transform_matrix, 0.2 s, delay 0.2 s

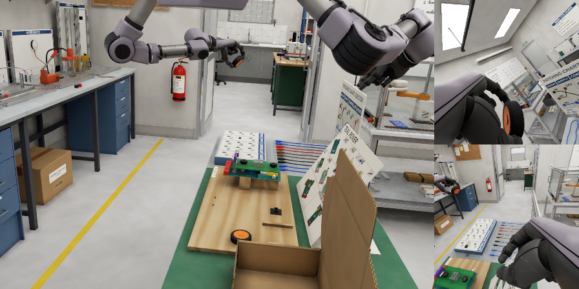R 400 -309 427, -40 47 -79, 76 65 0, 0, tips 15 37 124, 21 56 125, 5 43 74, -11 40 66, -27 38 59. L 399 311 430, 64 0 -77, -77 1 -64, 32, tips 15 -15 124, 24 -80 125, 5 -45 63, -12 -43 56, -28 -40 51. Base. Camera -665 -984 597, 58 76 -31, 81 -59 6
right matrix: -0.514 0.759 -0.400 0.400 0.597 0.651 0.468 -0.309 0.616 0.002 -0.788 0.427; gripper: 0.000; thumb: 0.015 0.037 0.124; index: 0.021 0.056 0.125; middle: 0.005 0.043 0.074; ring: -0.011 0.040 0.066; little: -0.027 0.038 0.059
left matrix: -0.003 -0.766 0.643 0.399 -1.000 0.007 0.003 0.311 -0.007 -0.643 -0.766 0.430; gripper: 0.032; thumb: 0.015 -0.015 0.124; index: 0.024 -0.080 0.125; middle: 0.005 -0.045 0.063; ring: -0.012 -0.043 0.056; little: -0.028 -0.040 0.051
base: 0.000 0.000 0.000

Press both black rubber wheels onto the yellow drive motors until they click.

right matrix: -0.514 0.757 -0.403 0.400 0.597 0.653 0.466 -0.309 0.616 -0.001 -0.788 0.427; thumb: 0.014 0.037 0.124; ring: -0.012 0.041 0.065
left matrix: -0.005 -0.766 0.643 0.399 -1.000 0.007 0.001 0.310 -0.005 -0.643 -0.766 0.431; gripper: 0.017; thumb: 0.022 -0.059 0.109; index: 0.019 -0.030 0.103; middle: 0.005 -0.046 0.063; ring: -0.012 -0.043 0.055; little: -0.027 -0.040 0.051
base: 0.010 0.046 -0.198
